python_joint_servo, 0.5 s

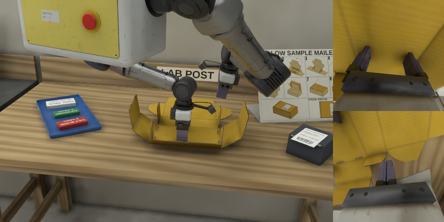R joints 45 23 -55 73 55 -82 -73, 579 -147 114, 2 18 -98, 94 33 7, 0. L joints 46 4 -94 77 48 -76 11, 383 -74 15, 0 0 -100, -94 -35 0, 82. Torso joints 491. Base. Camera -663 -528 608, 82 41 -41, 46 -89 2
right.servo_j([0.780, 0.400, -0.952, 1.278, 0.956, -1.437, -1.271])
right.gripper.move(0.000)
left.servo_j([0.803, 0.067, -1.639, 1.352, 0.829, -1.325, 0.194])
left.gripper.move(0.082)
torso.move(0.491)
base.move(0.000, 0.000, 0.000)

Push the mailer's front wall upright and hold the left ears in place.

right.servo_j([0.812, 0.362, -0.955, 1.198, 0.959, -1.435, -1.300])
right.gripper.move(0.005)
left.servo_j([0.792, 0.062, -1.649, 1.326, 0.822, -1.303, 0.177])
left.gripper.move(0.083)
torso.move(0.490)
